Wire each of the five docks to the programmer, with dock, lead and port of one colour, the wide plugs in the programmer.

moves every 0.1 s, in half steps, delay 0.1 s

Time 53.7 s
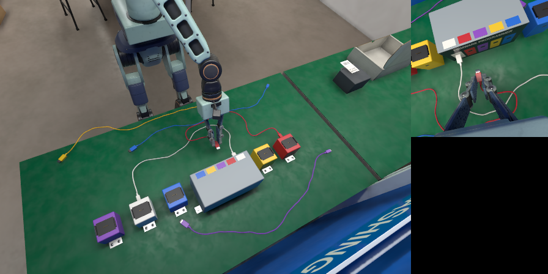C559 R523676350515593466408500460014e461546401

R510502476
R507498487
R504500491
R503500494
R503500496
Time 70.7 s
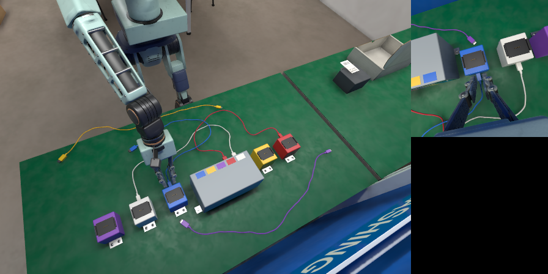C559 R482678310515593468410499456023e426565393

hold
hold
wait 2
R494484515500502500500
R486466528500506500500
R479466537500516500500
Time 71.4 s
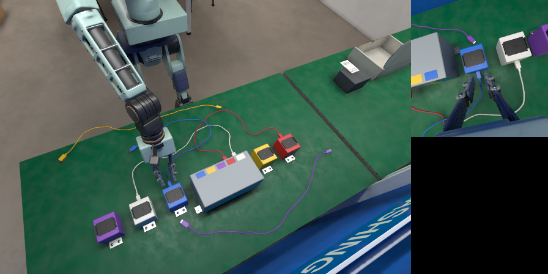C559 R482675312515593468410499457027e425563394

R477478542502528499500
R476488543502536499500
R473494542500538500500
R474500539501536502500
R474502539503536501500
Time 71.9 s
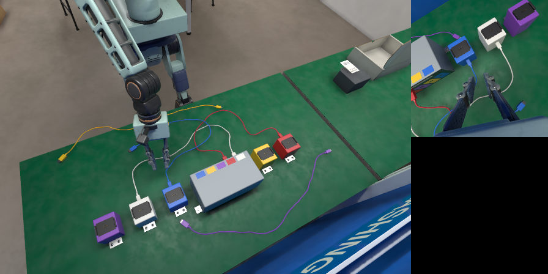C559 R474671323506593464401500485027e429548401

R473502538500536500500
R473502538500538500500
R473504538501538502500
R473506538501536502500
R473506538500536500500
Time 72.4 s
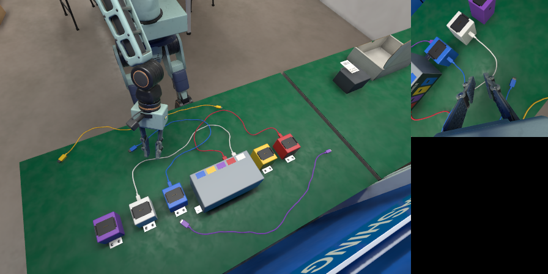C559 R468671333494593464401500516027e439539406

R473504538502538499500
R473506538503538501500e512492505
R473506538501536502500e512492505
R473506538501536502500
R473506538501536502500
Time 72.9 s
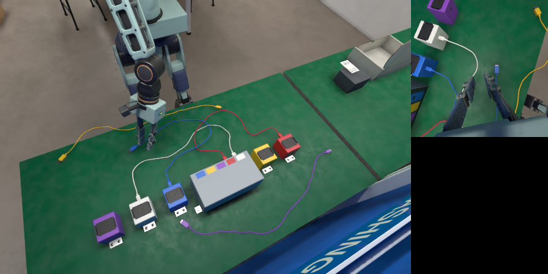C559 R459673344482593469415500552027e444535408

R472506536500532500500
R474504535500526500500
R480502527500516500500
R487502518
R492502511503502501500
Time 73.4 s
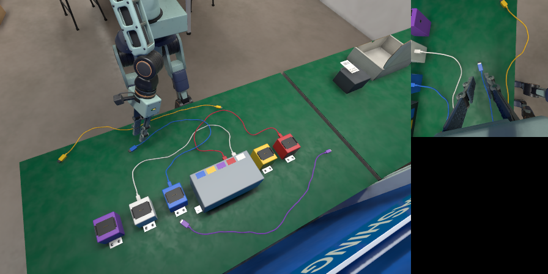C559 R452674352475593474429501571027e447533410

R493502508
R496502505500500500500
hold
hold
R500500500
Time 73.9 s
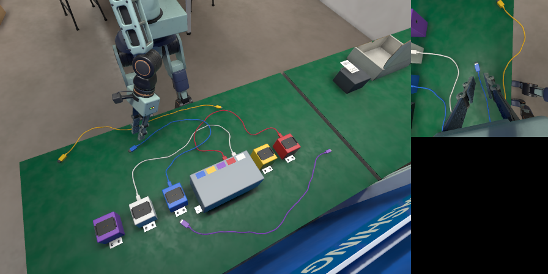C559 R451674354475593475429500571027e447533411

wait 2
R488514486
R474530473
R472544470
R477548474
R488542486
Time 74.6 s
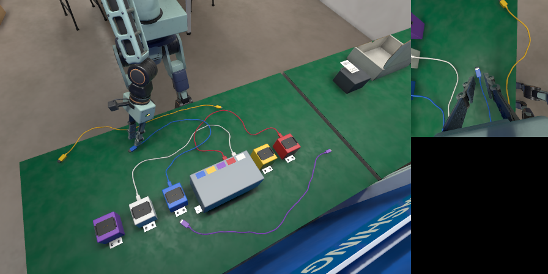C559 R447680349475594475429500571027e445538406

R497530495
R500518500
R500510500
hold
R500506500
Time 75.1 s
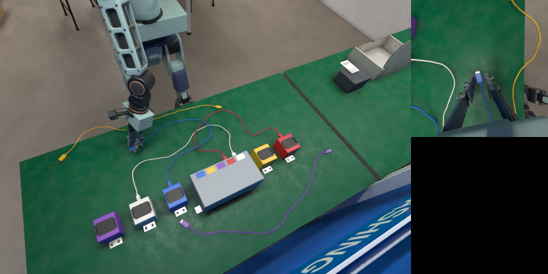C559 R445687348475593475429500571027e446543402

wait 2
R500504500500500500490
R500504500500500500490
R500504500500500500490
R500502500501500502481
hold
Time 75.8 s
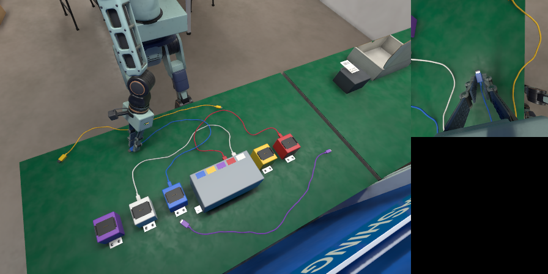C559 R445687348475593475429500571016e447543402

hold
hold
hold
hold
hold
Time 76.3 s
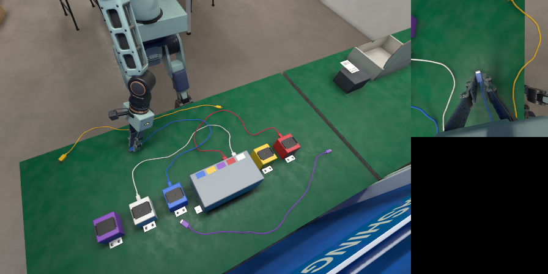C559 R445687347474593475429500571014e447543402

R502478499500496500500
R508454498500490500500
R519444497500478500500
R531450494500468500500
R546462493500462500500
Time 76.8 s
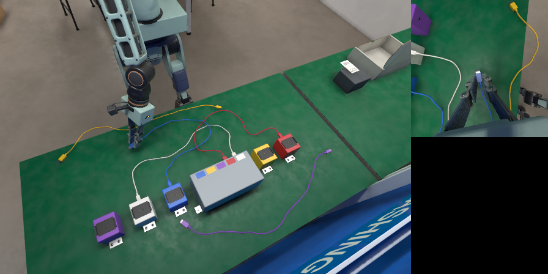C559 R448678347477593472421500562014e445538406

R554478491500462500500
R559490491500462500500
R560496490500464500500
R563500491500462500500
R563502491499462498500
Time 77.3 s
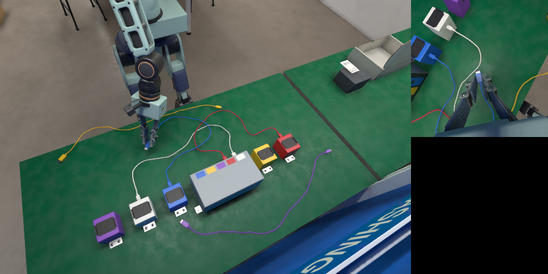C559 R462673345487593466406499533014e446534410

R562502489499462498500
R560502490499462498500
R560502490500462500500e491516487
R560502490500462500500
R561504487499464498500
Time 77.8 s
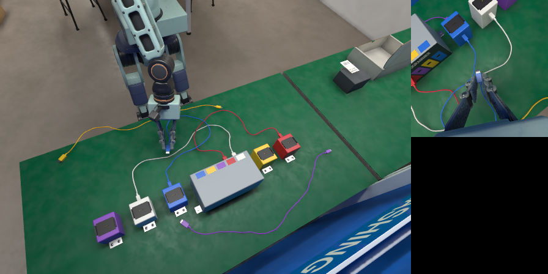C559 R481674342502593464400499493014e446537407

R560506485499464498500
R557506480500462500500
R555508475500464500500
R542512464499472498500
R531514456499482498500
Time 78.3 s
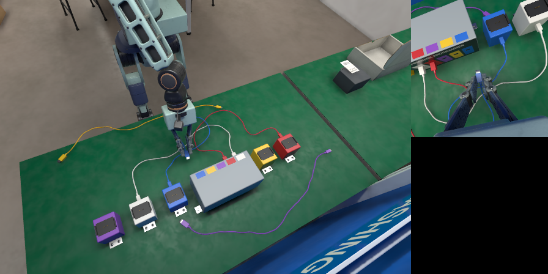C559 R497676337514593467408499461014e443544401

R518508463499490498500
R512502475
R508500486
R506500490
hold
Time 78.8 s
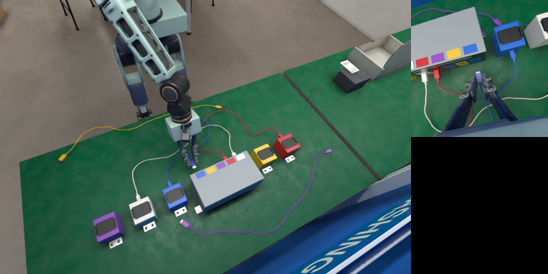C559 R501678330517593467411500455014e440553396

R501500497
hold
hold
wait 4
R507498487
R512498475501500502500
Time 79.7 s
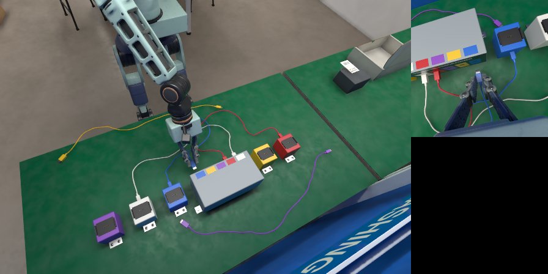C559 R502678329517593467411500455014e440553396

R512500475
R508500482
R506498485
R505500488
R506500490
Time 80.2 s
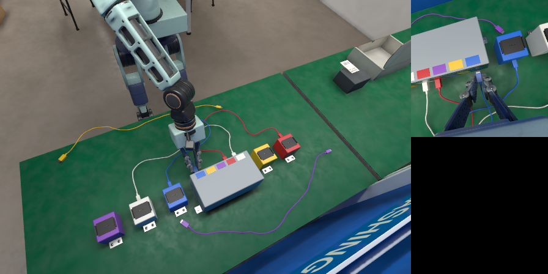C559 R504677324516593468411499455014e441558394

R508500486
R509500479499500498500
R512500473
R514500467
R516502462
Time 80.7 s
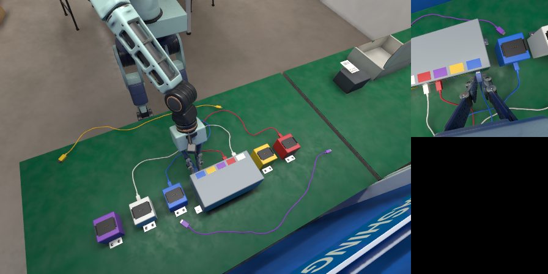C559 R505677322515594470411500455014e441561392

R514500467
R513500470
R509500479
R503500489
R501500497
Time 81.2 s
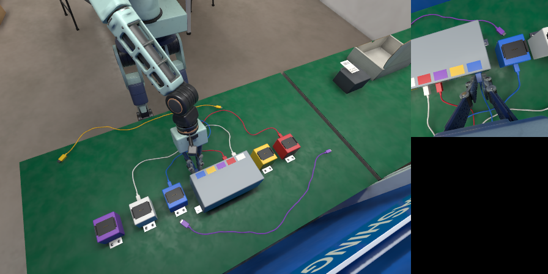C559 R506677321515594470411500455014e442562392

R497500504
R497500504
hold
hold
R497500504500500500513
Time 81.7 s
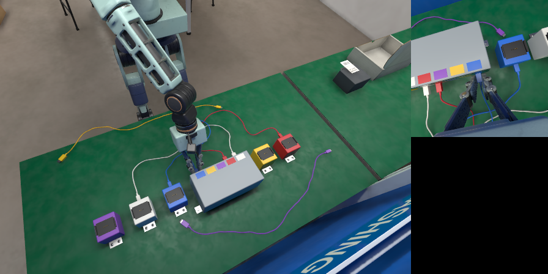C559 R506678321516593467411500455014e442559393

hold
hold
hold
hold
hold
R492480514
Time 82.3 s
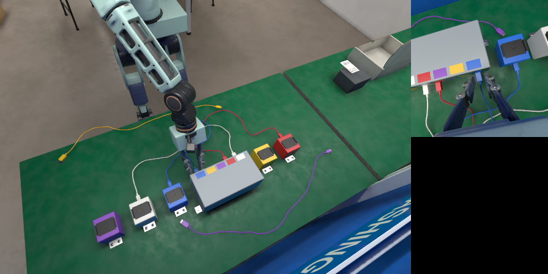C559 R505678322516593467411500455027e441559393

R478462526500502500500
R447460533500510500500
R418474533503520501500
R398488526503524501500
R391498521501526502500
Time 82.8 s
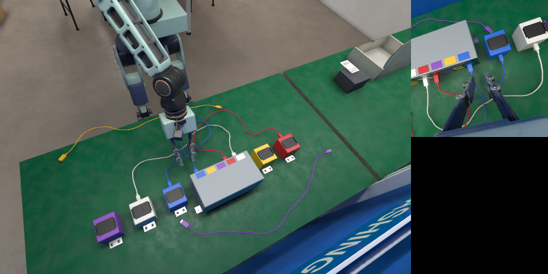C559 R497671327514593466408500460027e436548400

R393504517500524500500
R391506516500524500500
R391506516503526501500
R391504516503526501500
R390504515501526502500
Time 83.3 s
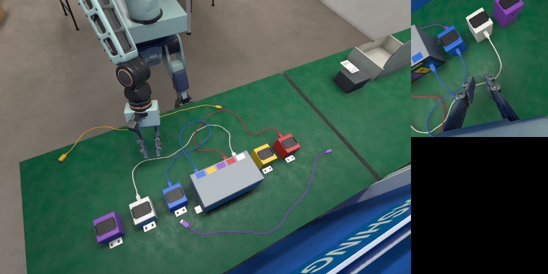C559 R464671333505593464401500485027e427539407

R391506516501524502500
R392506516500524500500
R391506516500526500500
R391504514501526502500
R391504514501524502500
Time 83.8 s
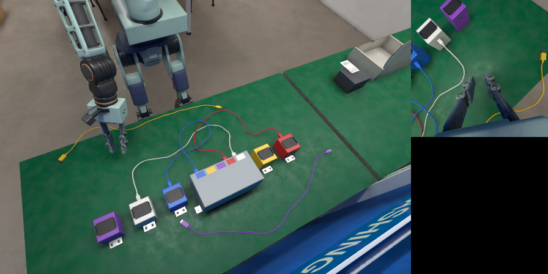C559 R433672337497593464400500509027e419536413

R391504516500526500500
R391504516500526500500
R391504514501524502500
R396504514500524500500
R409504513500520500500
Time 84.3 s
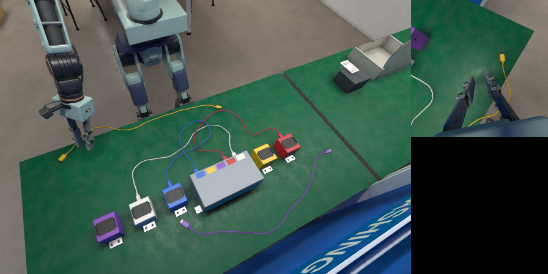C559 R403673340488593467405500533027e408538418

R428502510501514502500
R451502506499510503500
R472502504
R483500502
R487500500
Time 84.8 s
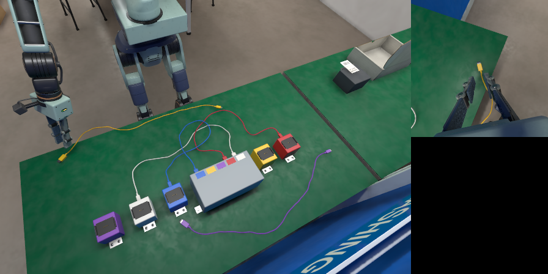C559 R386674342484593468410500544027e400540421

hold
R497498499
hold
R500500500
hold
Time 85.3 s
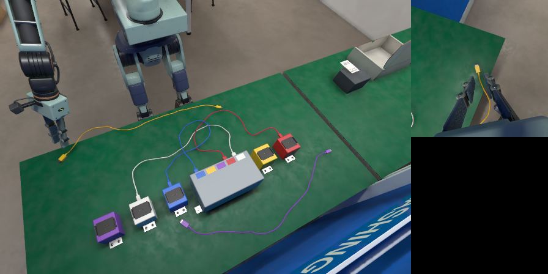C559 R383674343484593468410499544027e399540422

hold
hold
R494516485
R487532468
R486548466501500497500
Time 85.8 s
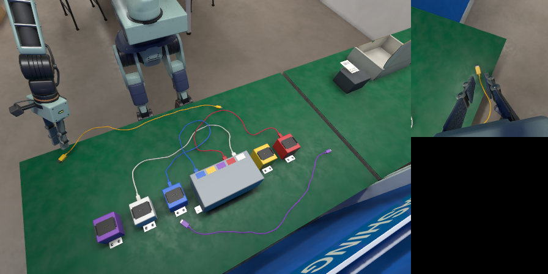C559 R383676340484593468410499544027e399542421

R490550474
R492542486
R499528494
R500518500
R500510500
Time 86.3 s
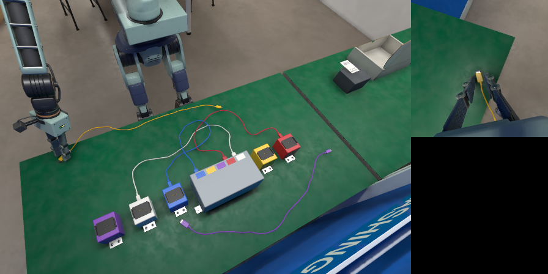C559 R381687336485594468410500544027e395553414

hold
hold
R500504500500500500490
R500504500500500500490
R500504500500500500490
R498502501500500500479
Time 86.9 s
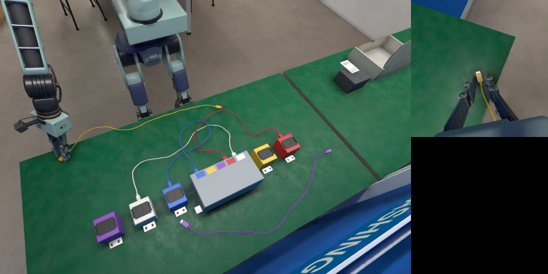C559 R381687336484593468410500544017e396553414

hold
hold
hold
hold
R503478501500498500500
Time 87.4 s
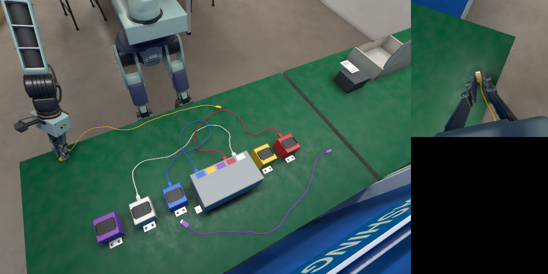C559 R381687336484593468410500544014e396553414

R509454500500496500500
R534438500500490500500
R561438503500484500500
R584458504500480500500
R600480504502478499500
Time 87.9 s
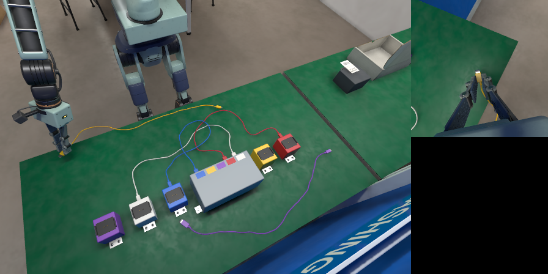C559 R390674336487593466406500535014e398544419

R604496507502480499500
R609500507500478500500
R608502505500478500500
R606502506501480497500
R604502507501480497500
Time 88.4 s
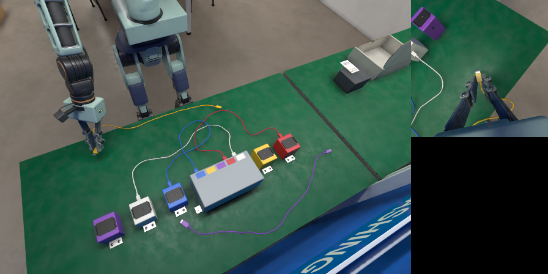C559 R420673338494593464401500516014e412537416

R607502508500478500500e549492485
R606502506500480500500
R606502506499480498500
R608502505499478498500
R603502505500480500500
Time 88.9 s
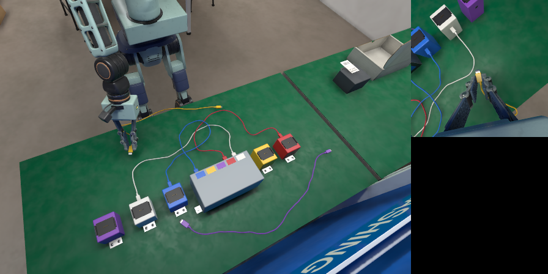C559 R449673340502593464400501496014e426535412

R606502506502480499500
R606502506502478499500
R605502504499478498500
R605500504499478498500
R606500506499480498500
